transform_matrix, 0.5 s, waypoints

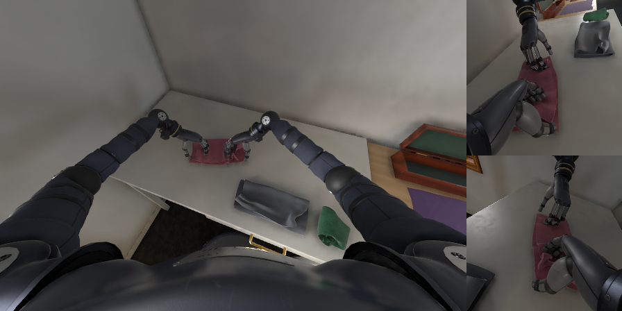R 508 -19 834, -35 9 -93, 35 94 -4, 67, tips 15 7 124, 21 86 125, 4 94 123, -11 92 120, -28 88 110. L 516 167 833, -35 -8 -93, -32 95 4, 58, tips 15 -10 124, 21 -83 125, 4 -83 125, -11 -88 120, -28 -85 109. Base. Head 0 57. Camera 120 0 1437, 54 0 -84, 0 -100 0
right matrix: -0.870 0.348 -0.350 0.508 0.337 0.937 0.094 -0.019 0.360 -0.036 -0.932 0.834; gripper: 0.067; thumb: 0.015 0.007 0.124; index: 0.021 0.086 0.125; middle: 0.004 0.094 0.123; ring: -0.011 0.092 0.120; little: -0.028 0.088 0.110
left matrix: -0.882 -0.319 -0.346 0.516 -0.312 0.947 -0.078 0.167 0.353 0.039 -0.935 0.833; gripper: 0.058; thumb: 0.015 -0.010 0.124; index: 0.021 -0.083 0.125; middle: 0.004 -0.083 0.125; ring: -0.011 -0.088 0.120; little: -0.028 -0.085 0.109
base: 0.000 0.000 0.000
head: -0.001 0.994

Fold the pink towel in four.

right matrix: -0.891 0.349 -0.289 0.502 0.337 0.937 0.094 -0.021 0.303 -0.013 -0.953 0.853; gripper: 0.063; thumb: 0.015 0.008 0.124; middle: 0.004 0.086 0.125; ring: -0.012 0.090 0.121
left matrix: -0.902 -0.320 -0.289 0.511 -0.311 0.947 -0.078 0.171 0.299 0.020 -0.954 0.852; gripper: 0.059; index: 0.021 -0.082 0.126; middle: 0.004 -0.084 0.126; ring: -0.012 -0.084 0.121; little: -0.028 -0.086 0.109
